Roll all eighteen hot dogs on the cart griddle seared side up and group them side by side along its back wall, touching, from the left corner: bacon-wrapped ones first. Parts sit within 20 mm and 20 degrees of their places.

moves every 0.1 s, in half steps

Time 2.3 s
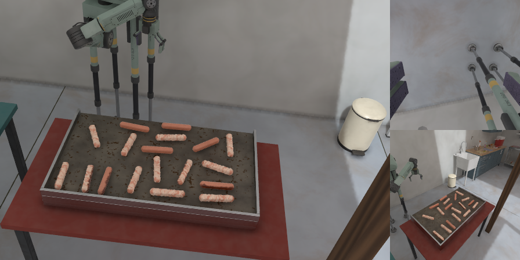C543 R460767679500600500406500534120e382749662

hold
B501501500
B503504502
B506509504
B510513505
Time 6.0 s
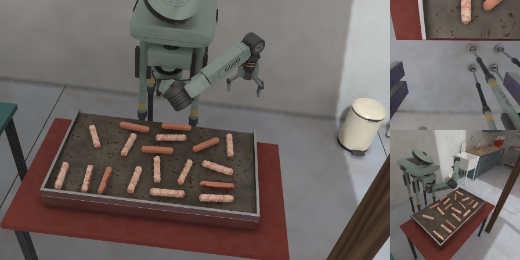C543 R569767603500600500400500508120e499749565

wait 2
R501502501501502499500
R501504504504504499500
R502506509509506498500
R504508513516510496500e489508494
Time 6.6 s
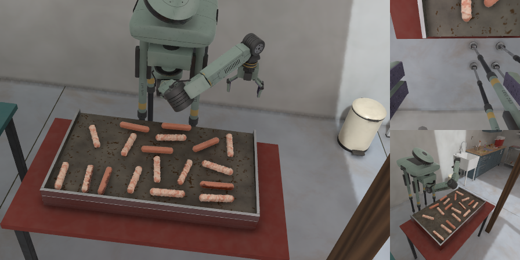C543 R570768604501600503401501510120e499750564

R506510519520516495500e482508492
R506510522524520494500e478512491
R507510526530522494500e475518488
R509508530536526495500e471522486
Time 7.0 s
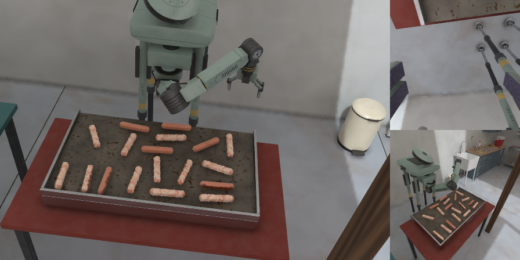C543 R571770608506598519403502523120e494752562

R510502534540532496500e468522486
R512496537545536496500e462524486
R512488537551540497500e457528485
R514478536557544500500e454532485
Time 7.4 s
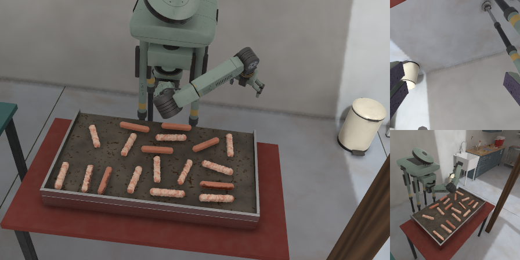C543 R573770616517587546412493546120e487757560

R517466533562546503500e452534487
R520454533569548507500e451536488
R521442535573546509500e454534491
R524430538577542511500e458534492
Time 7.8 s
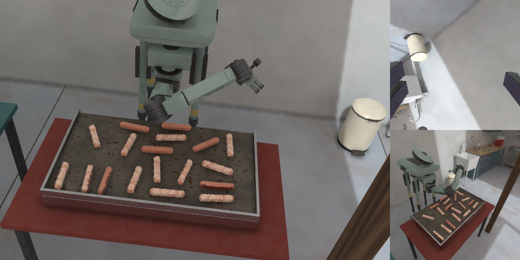C543 R577761623533560572431463563120e478763558

R525422542577536513500e468528494
R526418544580532516500e479524495
R529416544581528521500e487520495
R531416537584526526500e492520494
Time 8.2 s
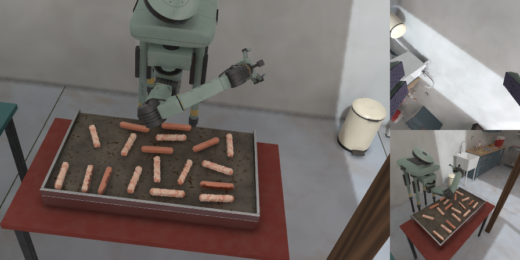C543 R582746631546525585449429549120e473767557

R533424524584526532500e496518496
R538434509585526536500e496516496
R544450492587526542500e497520494
R549472477586528546500e499518496
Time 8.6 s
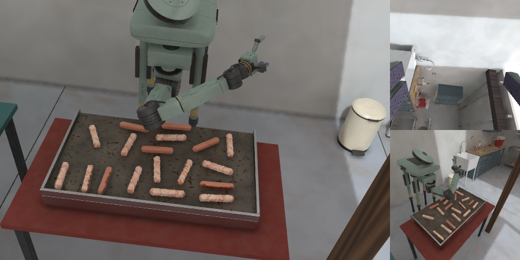C543 R590730634563485577480402497120e473770556

R551496464584528550500e499518496
R550520454582528555500
R549538447581530559500
R544542435582534560500
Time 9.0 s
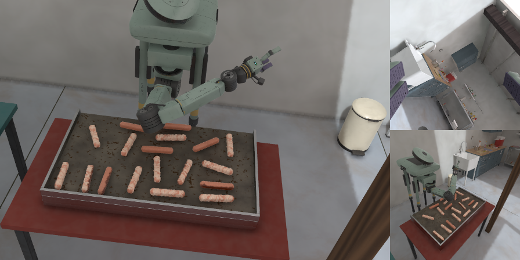C543 R601733625584476549510419443120e472773555

R537524422582536555500
R524496410583538546500e504490502
R510466404583540541500e511480503
R493448406586540535500e513474505
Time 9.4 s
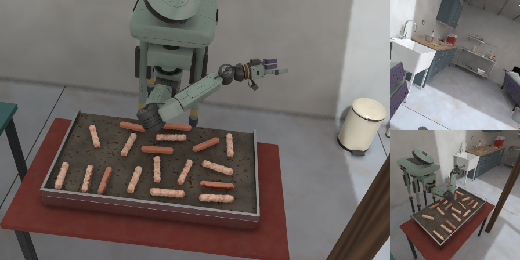C543 R606733607599490514511471405120e473772555

R475446420585538531500e512468508
R459454434584534529500e510470508
R445464455584530529500e512472508
R435478473579528530500e510472508
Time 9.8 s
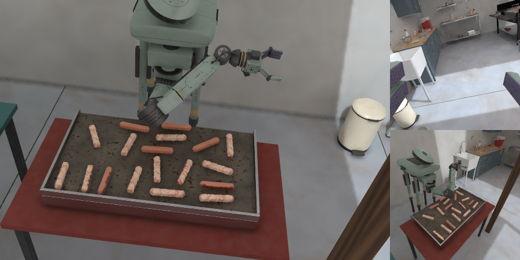C543 R599725594599512490487531406120e475766557

R430494486569526531500e505472509
R423514487563526537500e495474510
R420548475557530545500e484476512
R414588454548536556500e463476515
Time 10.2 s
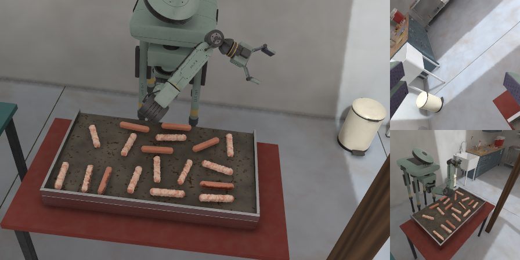C543 R583728590589543485458562434120e474762559

R404622428541542566500e442478520
R399634419532542568500e432480524
R396626422528538564500e432480527
R397606437526534558500e441480527
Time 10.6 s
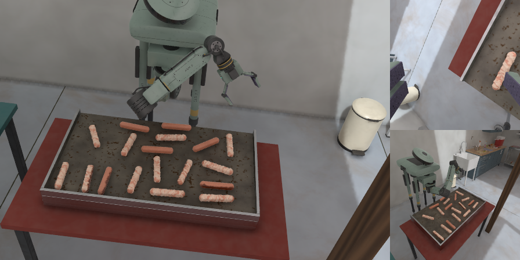C543 R563754575556581480419548466120e461759563

R392590450526534552500e445484526
R397572464523530546500e454486526
R408556473522526539500e459488524
R415548481521522535500e464490522
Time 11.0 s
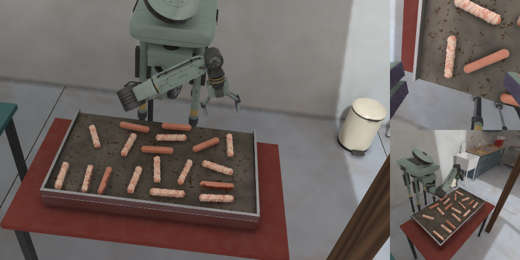C543 R542770567522597487403521492120e451757568

R424536488519518529500e469490520
R437528493516516523500e475492517
R452518495512512519500e482494513
R466512498509508513500e490496509
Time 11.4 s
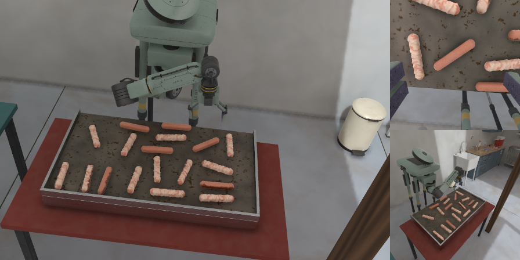C543 R529776565504600497400504505120e445755571

R477508499505506509500
hold
hold
hold
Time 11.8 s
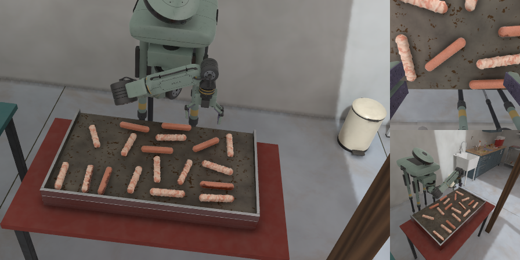C543 R526777565500600500400500508120e444755572

R510506502500498500460
R522514504500498500460
R541528506500496500460
R555538507500496500460
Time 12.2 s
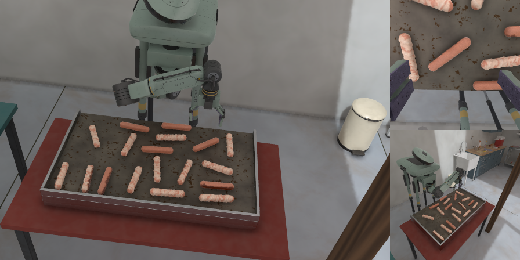C543 R530780566500600500400500506105e447755570

R569546507500496500460
R579552509500496500460
R584556512500496500460
R583556511500496500460
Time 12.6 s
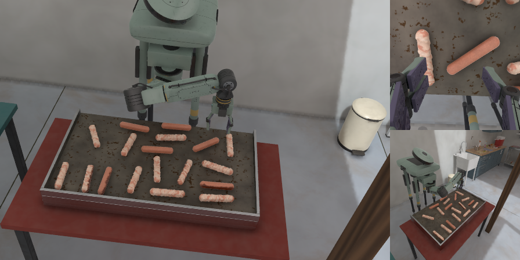C543 R546791568499600500400499503069e460756564

R573550509499496499460e560504480
R565544509500496497460e552504485
R546532506500496497460
R531522504500498497460
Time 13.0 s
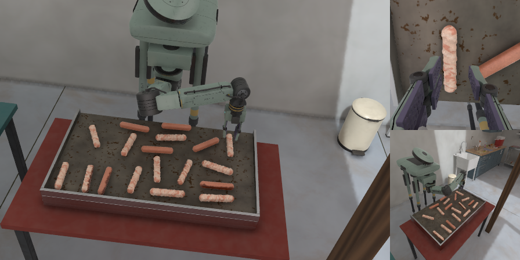C543 R559800570499600500400499500033e471757561

R514510501499498499467
R506502500
R500498500500500500500
hold
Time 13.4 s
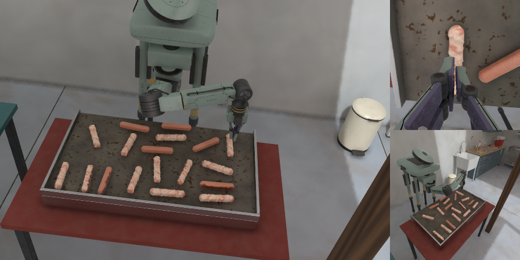C543 R561801570500600500400500499000e473758560

R500502500
R498514504501500507500
R495528510499500514500
R494534511501500518500
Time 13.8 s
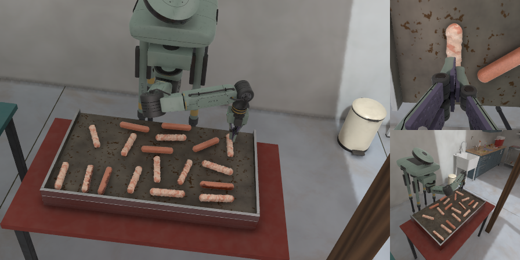C543 R560804571495600500400495500000e475758560

R494534511501500518500
R494528508501500516500
R497522508499500511500
R497512506498500507500
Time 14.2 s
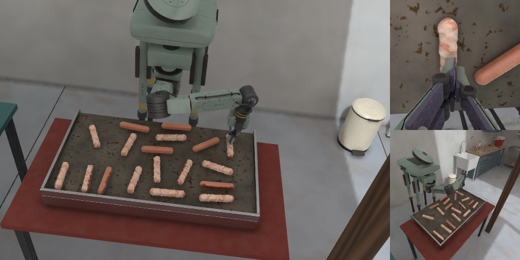C543 R559810573484599500401484500000e480758560

R499504501
hold
hold
hold
R500504500
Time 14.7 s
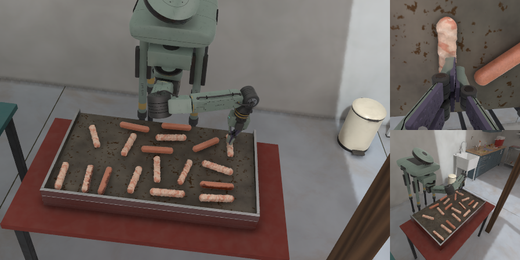C543 R559810573483598500402483500000e480758560

R500506500
R500508500
R500508500
R500508500
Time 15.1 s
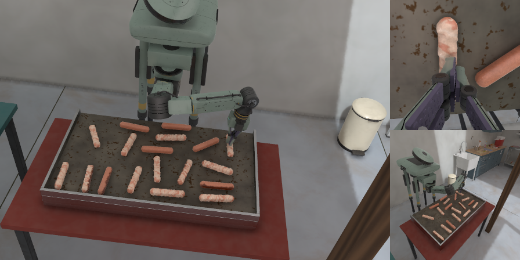C543 R559812573483598500402483500000e480758559

R500506500
R500500500
hold
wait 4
R496496501501502501500
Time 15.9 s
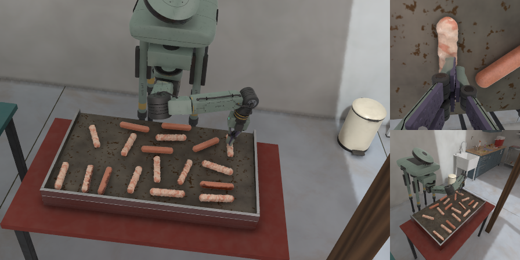C543 R559812573483598500402483500000e480759559

R493494501
R493500501
R497510500
R504510499
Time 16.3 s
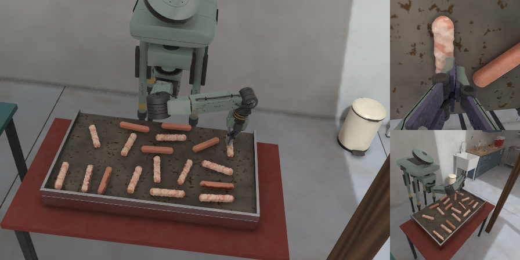C543 R558812573482598500402482501000e480759559

R513506499
R530506500
R547508501
R554510500
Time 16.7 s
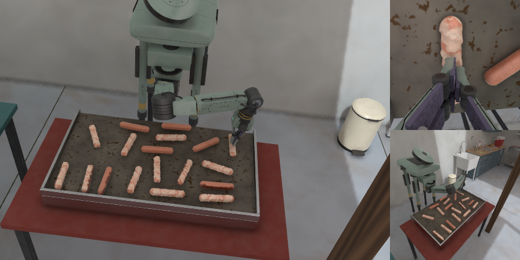C543 R565812573482598500402482501000e485759559

R548510499
R530500500
R506486500
R477486499e474486505
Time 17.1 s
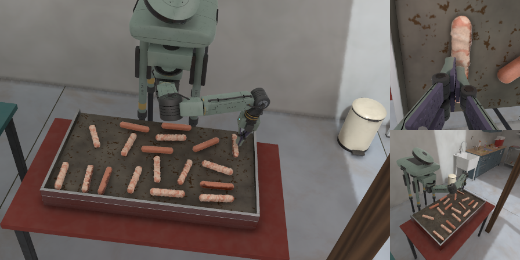C543 R569811573482598500402482500000e492759559

R457496501
R466508501
R487514501
R504512499
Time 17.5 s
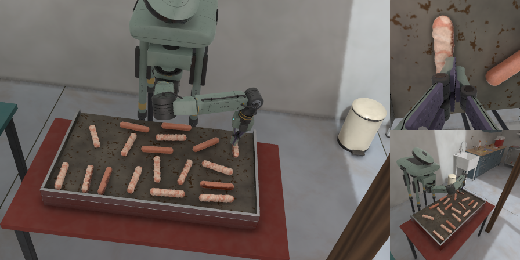C543 R564812573482598500402482501000e485759559

R513506499
R530506500
R545508499
R554510500
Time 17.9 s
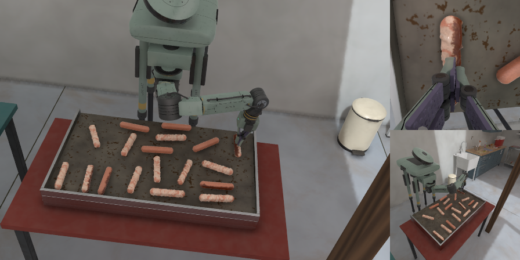C543 R570812573482598500402482501000e491759559

R548510499
R530500500
R511486501500498497540
R494476503501500489540
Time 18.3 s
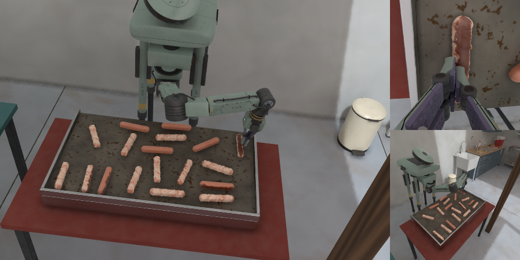C543 R575811573483599500401483500000e497759559

R486476505501500480540e448490499
R483478505500500476540
R483480505500500476500
R490488504
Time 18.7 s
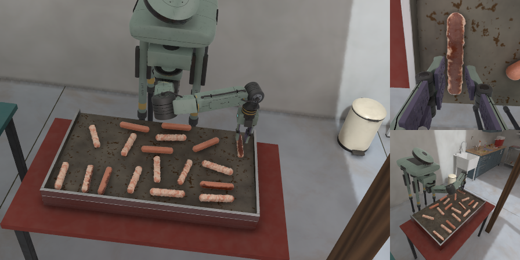C543 R572806574499600500400499500032e485758559

hold
hold
R500500500500500500500
hold
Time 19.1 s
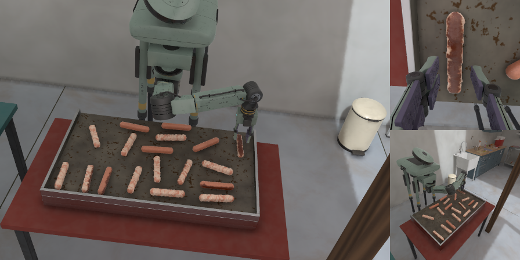C543 R572806574500600500400500500043e484759559

R499502499
R500516494
R500532492
R500542494
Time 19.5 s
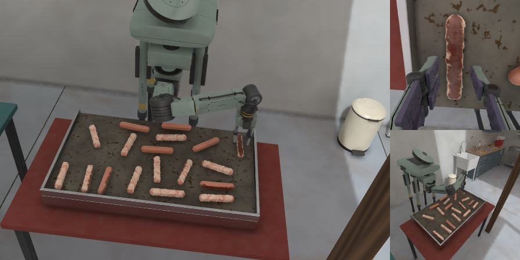C543 R572810573499600500400499500043e484760558

R500544497500500500484
R500534500
R500526500
hold
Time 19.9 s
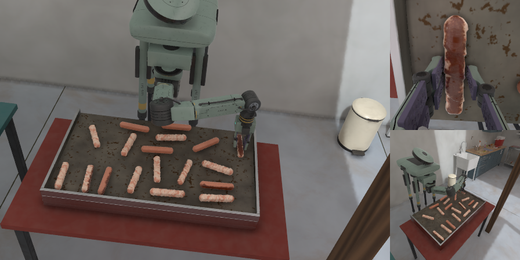C543 R572817573499600500400499500029e483764557

hold
R500502500499500499497
hold
R500502500500500500500
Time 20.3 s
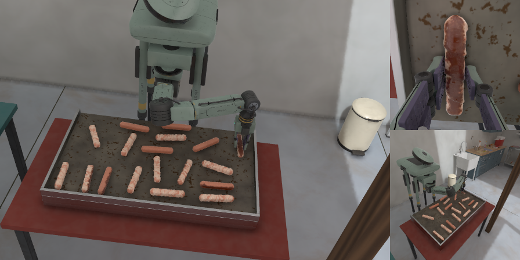C543 R572817573500600500400500500028e483764557

hold
hold
R500470500e498482507
R500442497e499470511
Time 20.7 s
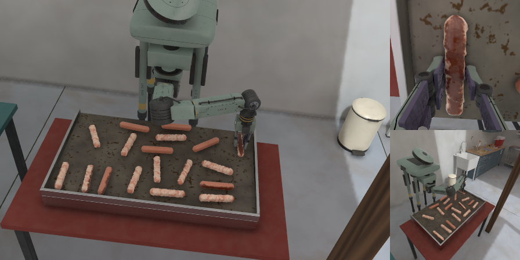C543 R572813573500600500400500500028e483763557

R499434487e498472510
R497450473e497484506
R498468450500502500500e494494503
R498478429500504500500e494502500
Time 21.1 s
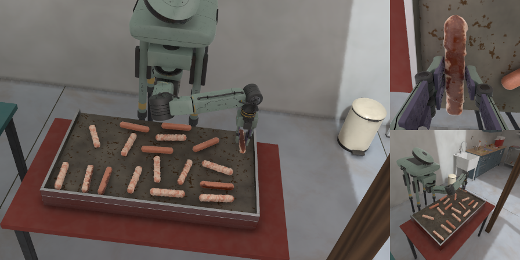C543 R571804566500600500400500501028e483759559

R496484409e496506498
R495490399500502500500e500508497
R495494394500502500500e504510496
R495496394e512510495
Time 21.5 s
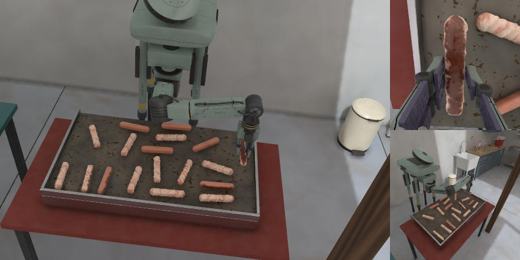C543 R570802545500600501400500503028e483761558

R495500394497504500500e517510495
R495502394e523510495
R493504395e529512496
R495506396500502500500e536512497
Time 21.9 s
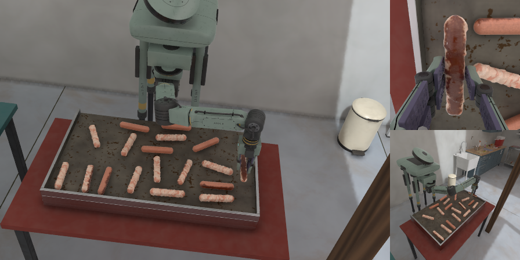C543 R569802523500600501400500505028e487763557

R496510404e540512499
R497514416497504500500e540512499
R498518439e528512498
R499520460
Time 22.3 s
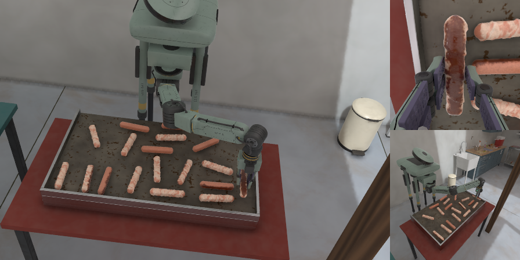C543 R568805509500600501400500507028e495766557

R501514480
hold
hold
hold
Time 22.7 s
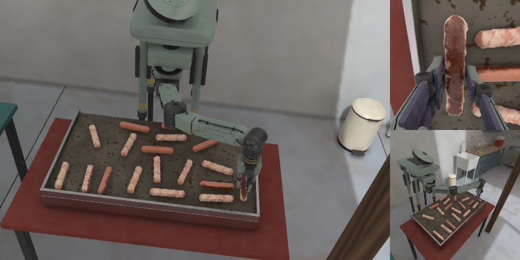C543 R568807506500600500400500507028e496767556

R518510473500502500500
R533522451
R529540457
R509548481
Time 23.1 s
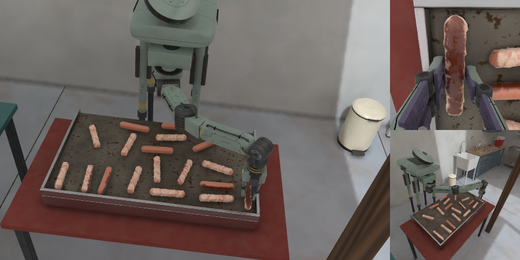C543 R573812499500600501400500508028e507770558

R499538493497500500500
R500526500497500500512
R501512501
hold
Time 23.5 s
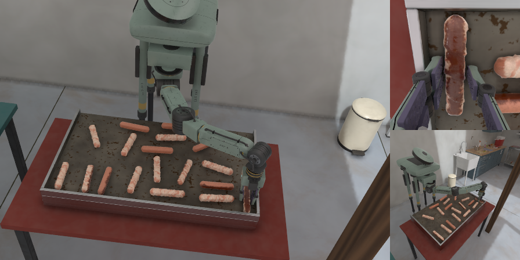C543 R573817499500600500400500508036e505773556

hold
hold
hold
R500470500
R500442500
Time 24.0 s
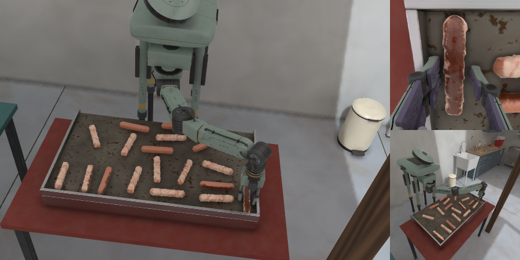C543 R573815499500600500400500508040e506773557

R499438501500492500500
R493458504501480501500e508476512
R486478505501470501500e488482505
R478484509500464500500
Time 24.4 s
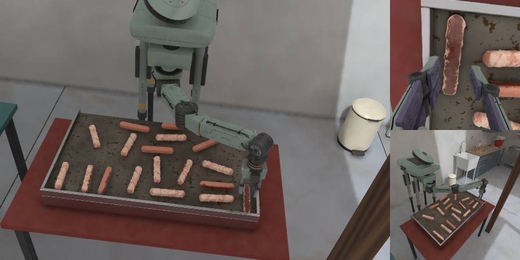C543 R571806499500600500400500495040e507768558

R475488512500460500500
R472490514501460499500
R471494516501460499500
R470496514500462500500
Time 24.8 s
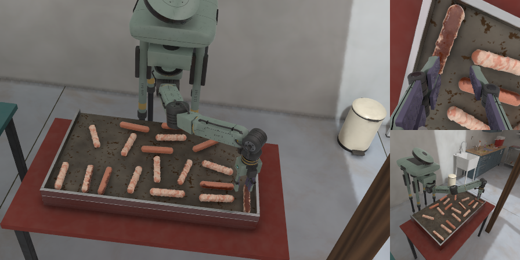C543 R566804502500600500405500467040e498767557

R472498514500460500500
R472498514501460501500e462494500
R470498514501460501500
R470498514500460500500
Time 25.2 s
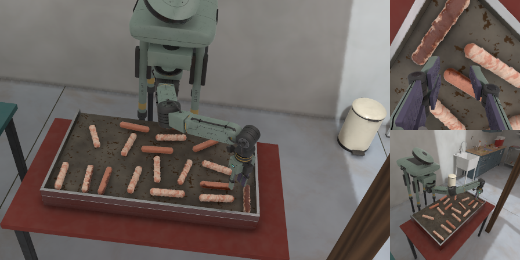C543 R560803505500600500418500442040e489766556

R470500514500460500500
R471502513500460500500
R472500514501460501500
R472502514503462500500e469500501
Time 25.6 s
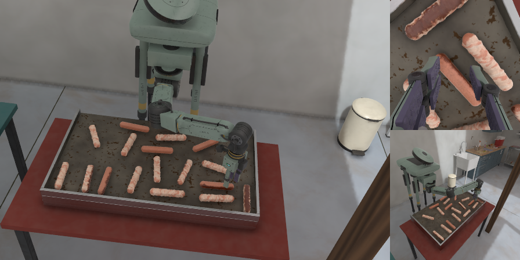C543 R554803508500600499439499421040e481767556

R471502516503460500500
R470504514500460500500
R470504514500460500500
R471506513500462500500
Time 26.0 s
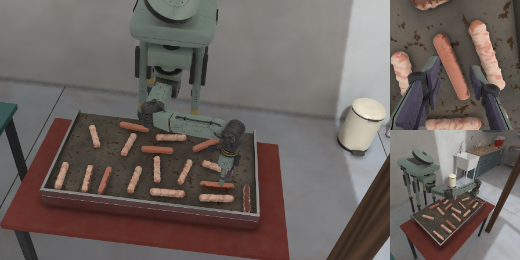C543 R548804511500600500464500407040e474768556

R474506513501460501500
R478506512501462501500e476504503
R484508509500466500500e479502503
R488510505500474500500e483494505
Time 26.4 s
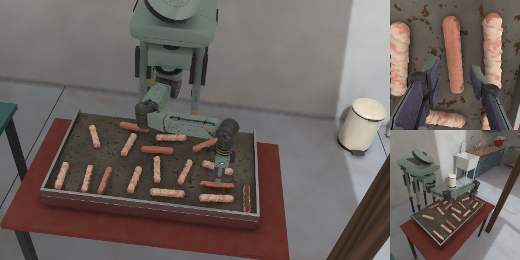C543 R543805513500600500490500401040e468769557

R494508503501486499500e494492503
hold
R499500499500500500500
hold
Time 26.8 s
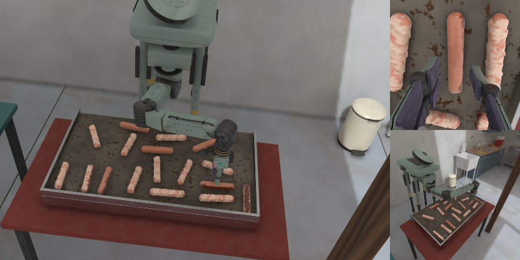C543 R542806513500600500496500400040e467769558

R500500500500500500460
hold
hold
hold
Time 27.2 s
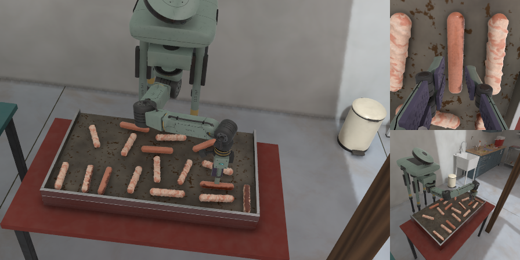C543 R542806514500600500496500400023e467769558

hold
hold
hold
hold
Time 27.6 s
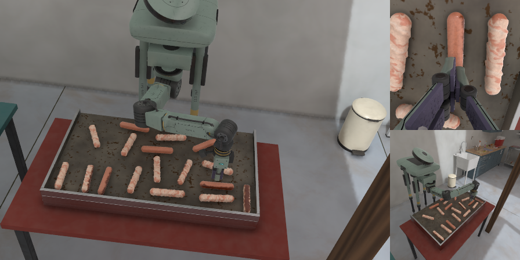C543 R542806514500600500496500400000e467769558

R500500500499500501500
R502508496493500501500
R503514492486500499500
R505518490482500501500
